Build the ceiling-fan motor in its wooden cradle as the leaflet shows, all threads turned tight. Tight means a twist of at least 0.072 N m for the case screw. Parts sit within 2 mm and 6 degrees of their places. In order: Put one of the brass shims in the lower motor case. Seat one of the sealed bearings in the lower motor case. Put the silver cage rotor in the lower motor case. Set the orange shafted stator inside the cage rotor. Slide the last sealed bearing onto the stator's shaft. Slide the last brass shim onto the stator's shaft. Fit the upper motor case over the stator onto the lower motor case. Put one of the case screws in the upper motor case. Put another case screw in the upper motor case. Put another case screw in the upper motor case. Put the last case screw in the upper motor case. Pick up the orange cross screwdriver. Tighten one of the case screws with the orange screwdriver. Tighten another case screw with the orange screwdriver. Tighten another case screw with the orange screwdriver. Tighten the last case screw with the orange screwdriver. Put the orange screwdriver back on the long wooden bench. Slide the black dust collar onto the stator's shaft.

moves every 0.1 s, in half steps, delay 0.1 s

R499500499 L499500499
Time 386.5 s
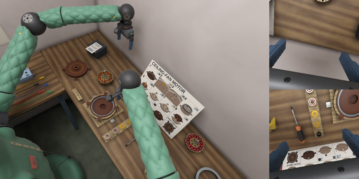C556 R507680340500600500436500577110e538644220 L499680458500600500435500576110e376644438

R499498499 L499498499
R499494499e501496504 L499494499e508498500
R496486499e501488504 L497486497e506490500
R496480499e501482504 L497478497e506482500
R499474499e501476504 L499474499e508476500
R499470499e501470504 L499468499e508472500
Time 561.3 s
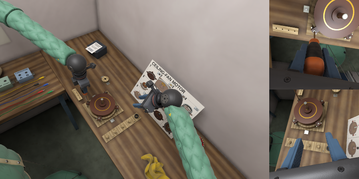C556 R520679349445575535552498585046e573645206 L446699375500600500541500409029e337606423

L499506496499612501500
L500506497499612501500
Re499502504 L499506496499614501500e511492503
L499506496500612500500
L499506496500612500500e513490501
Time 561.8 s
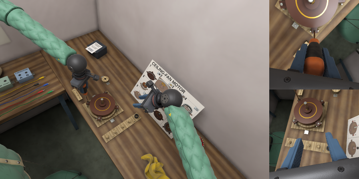C556 R520680349445575535552499585046e573645206 L447699374500600501441500419029e339603423

L499506496499614501500
L499506496499614501500e511492503
L497506494500614500500
L496506496500612500500e510490501
L497506497499610501500
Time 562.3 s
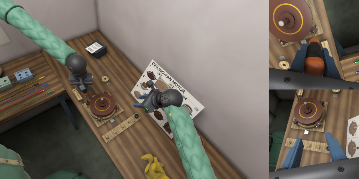C556 R520680349445575535552499585046e573645206 L446699374501600501402501521029e339601423

L497506497499608501500e513488501
L497506497500608500500
L497506497500610500500
L497506497501610501500e514490503
L499502496501588501500
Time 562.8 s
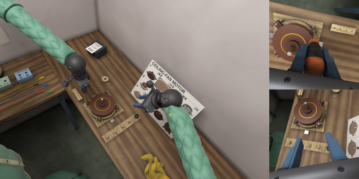C556 R520680349445575535552498585046e573645206 L446699374501600500457500590029e340598423

L500494497499534501500e500512500
L499486499499476501500
L497488497500430500500
L501494496501404499500
L501500496500392500500
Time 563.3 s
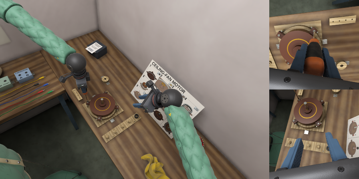C556 R520679349445576535552498585046e573645206 L446698374500600500450500587029e338601423

L500500497500390500500e501506501
L500500497500390500500
L501500499500392500500
L500500497500392500500e501506501
L500500497501390499500
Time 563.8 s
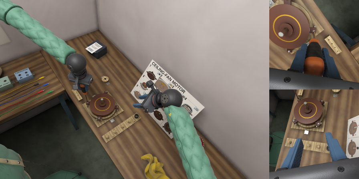C556 R520680349445575535552499585046e573646206 L446698374500600500400500502029e338603423

L500500497500390500500e501508501
L499500499500392500500
L500498500500392500500e501504501
L499500499500392500500
L499500499500392500500
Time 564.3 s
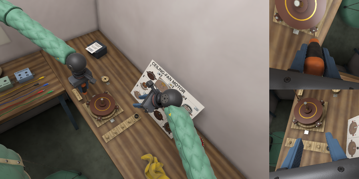C556 R520680349445576535552499585046e573646206 L447698374500600499446500416029e337605423

L499500499500390500500e503506500
L500500497501392501500
L500500497501392501500
L497500497500392500500e500504500
L499498499501392499500
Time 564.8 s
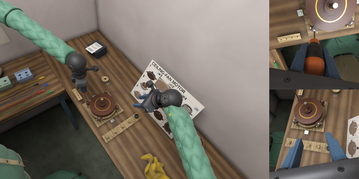C556 R520680349445575535552499585046e573645206 L446698375500600499554500416029e335607422

L499500496501392499500
L499502496500390500500e501506501
L500500497500392500500
L500498497500394500500
L499498496500402500500
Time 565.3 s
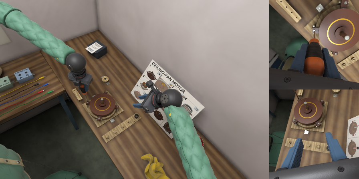C556 R520680349445575535552499585046e573645206 L446698375500600500600500491029e335610422

L497500497500440500500e506504500
L499500496500480500500
hold
hold
L500510497
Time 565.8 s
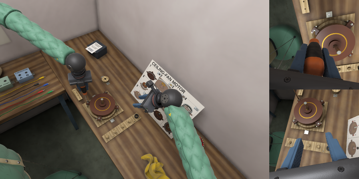C556 R520680349445575535552498585046e573646206 L446698374500600500596500528029e334610422

L500518497500508500500
L500512497500544500500
L500504497500584500500e513496501
L500504497500604500500
L501504499500606500500e511492503
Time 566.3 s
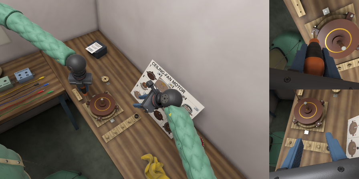C556 R520680349445575535552498585046e573645206 L446699374500600500599500486029e335610422

L501504499500608500500
L500504497500610500500e511492503
L500504497500608500500
L500504497500610500500
L501504496500610500500e510492504
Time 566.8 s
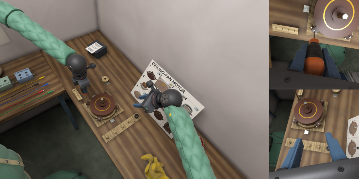C556 R520680349445575535552499585046e573646206 L447700375500600500541500409029e337608423

L501504496500612500500
L501504496499612499500e511488503
L499504496499614499500
L500504494499614499500
L500504494499616499500e508494503
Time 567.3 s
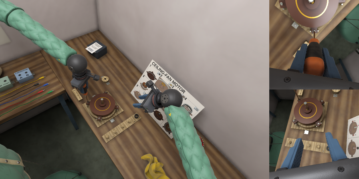C556 R520680349445575535552499585046e573645206 L447700374500600500442500419029e338605423

L500504494499612499500
Re500502503 L499504496499612499500e508490503
L499504496499612499500
L500504494500608500500
L497504494500608500500e510492501
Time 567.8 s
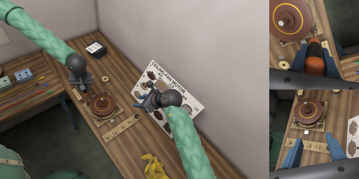C556 R520680349445575535552498585046e573645206 L447700374500600501400500509029e339603423

L499504496497608500500
L499504496499606501500e508490503
L497504494500608500500
L497504497500610500500e507488501
L497502497499592501500
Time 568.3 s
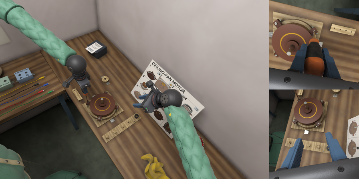C556 R520680349445575535552499585046e573645206 L446700374500600501455499589029e340600423

L499494496499542501500
L499486496499482501500
L500488497500436500500
L500494497500408500500e506504500
L501498496500396500500
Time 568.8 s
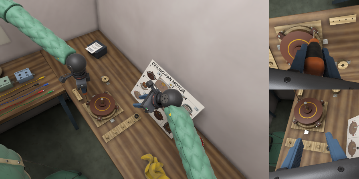C556 R520680349445576535552498585046e573645206 L446698374500600500444500583029e339600423

L503500497500396500500e503504503
L500502497500396500500
L500500497501396499500
L500500497501396499500e499506501
L500498500500396500500
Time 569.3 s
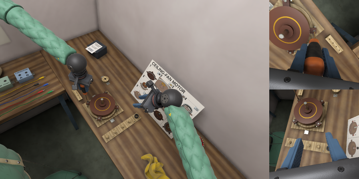C556 R520680349445575535552499585046e573645206 L447698374500600500400500509029e339602423

L500498500500396500500
L500500497500394500500e501506501
L500500497500394500500
L499500499500398500500e503506500
L499500499501396499500
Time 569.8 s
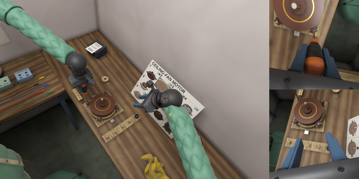C556 R520680349445575535552499585046e573645206 L447698374500600500437499422029e338604423

L499500499501394499500e503506500
L499500499500396500500
L499498499500406500500
L499500499500444500500
L500500497500482500500
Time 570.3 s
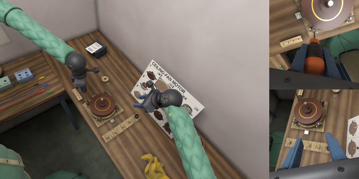C556 R520680349445575535552499585046e573645206 L446698375500600500524500403029e336607422

hold
hold
L500510497
L499518499500506500500
L499512499500544500500e511496503
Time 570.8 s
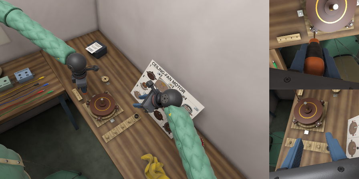C556 R520680349445575535552498585046e573645206 L447699375500600500527500404029e337607423

L499504496500586500500e511490503
L499504496501604501500
L499504496500610500500e513492504
L500504497500610500500
L499504496500610500500e511494503
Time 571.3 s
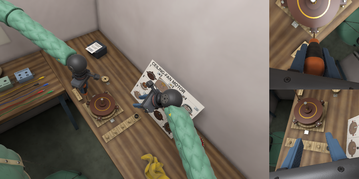C556 R520680349445575535552499585046e573646206 L447700374500600500448500415029e338605423

L499504496500610500500
Re500500503 L499504496500608500500e511490503
L499504496500610500500
L499504496500610500500e508490503
L499504496500608500500
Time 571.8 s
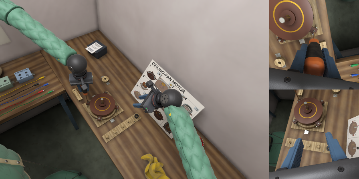C556 R520680349445575535552498585046e573645206 L447700374500600500400500500029e339602423

L497504497500608500500e510490501
L497504497500610500500
L497504497500608500500e510490501
L497504497500608500500
L497504497500608500500e510490501
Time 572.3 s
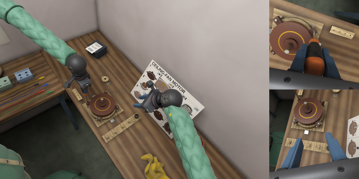C556 R520679349445575535552498585046e573645206 L446700374500600500447500585029e340600423

L497504497500598500500
L499504496500558500500
L499504496500518500500
hold
hold
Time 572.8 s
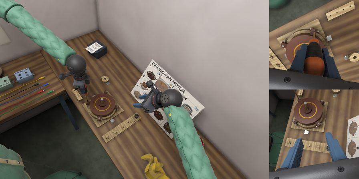C556 R520680349445575535552499585046e573645206 L446700374500600501498499600029e341599423

L500488497499490499500
L500470497499478499500
L500456500500472500500
L503456500499464501500e499482499
L511472506500438500500e510484501
